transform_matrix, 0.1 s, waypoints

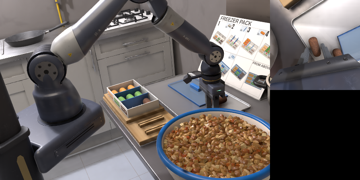R 426 -387 793, 0 0 -100, 70 72 0, 43. Base. Camera -454 -709 1347, 72 55 -43, 54 -83 -14
matrix: -0.717 0.697 0.000 0.426 0.697 0.717 0.004 -0.387 0.002 0.003 -1.000 0.793; gripper: 0.043
base: 0.000 0.000 0.000

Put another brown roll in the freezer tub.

matrix: -0.720 0.694 0.000 0.426 0.694 0.720 0.004 -0.386 0.003 0.003 -1.000 0.793; gripper: 0.020
